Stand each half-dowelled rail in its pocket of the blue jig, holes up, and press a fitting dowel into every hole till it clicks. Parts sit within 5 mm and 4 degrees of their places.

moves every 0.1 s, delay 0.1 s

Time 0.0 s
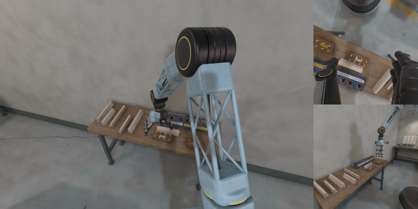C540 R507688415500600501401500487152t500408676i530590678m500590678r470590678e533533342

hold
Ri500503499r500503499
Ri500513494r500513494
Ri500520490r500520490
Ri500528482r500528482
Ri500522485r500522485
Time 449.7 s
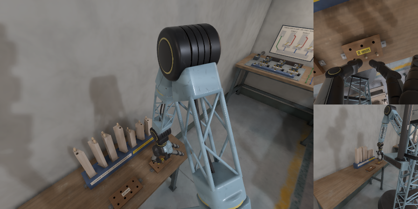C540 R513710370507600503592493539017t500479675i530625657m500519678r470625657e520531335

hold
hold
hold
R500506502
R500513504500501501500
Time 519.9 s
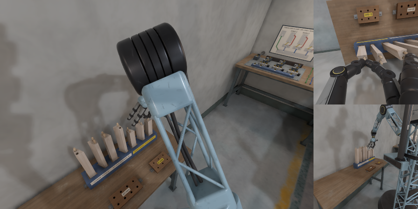C540 R489660417493600496417493445000t500488676i530613667m500505677r470616665e500531322

R500516499i500506495m500492498r500503497e489508504
R500514499i500507494e492507504
Rt500504499m500491498r500499500
hold
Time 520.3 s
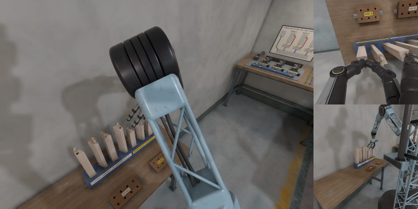C540 R489663417493600497416493446000t500489675i530614666m500506677r470618662e497532322

hold
R499501499e494503498
R498491498i500506495r500501500e490501492
R491480492e493495484
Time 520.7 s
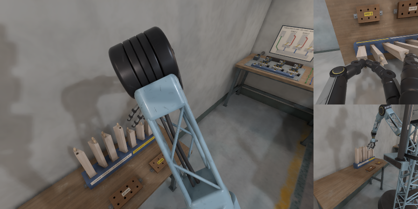C540 R489662417493600497417493445000t500488675i530614666m500505678r470616664e495533320

R483470485500501500500m500494497
R472464473t500505498m500493496
R463463463500501500500t500506498i500504497m500491495r500499501
R457468452t500507497i500503497m500489494r500498501
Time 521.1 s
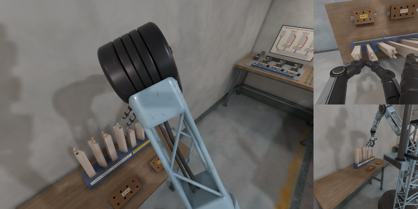C540 R483652411493600497416492446000t500488676i530616664m500506679r470617663e496528312

R457475447499498500500t500508497i500502498m500488494
R458485444499496500500m500486493r500498501
R459493442500495500500t500507498i500499501m500489495r500492505
R459500440500495499500t500502499i500498501m500496498
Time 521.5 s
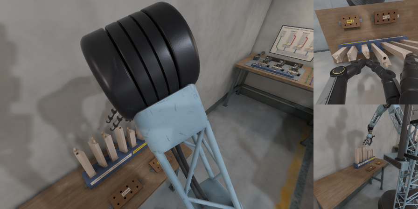C540 R465641390493600497417492444000t500488675i530615666m500506678r470615665e499520294

R458505440500495499500t500501499i500500499m500497498
R457510442500495499500i500502499r500498501
R456513444500495500500t500501499i500499501r500501500
R455516447500496500500i500496502r500502499
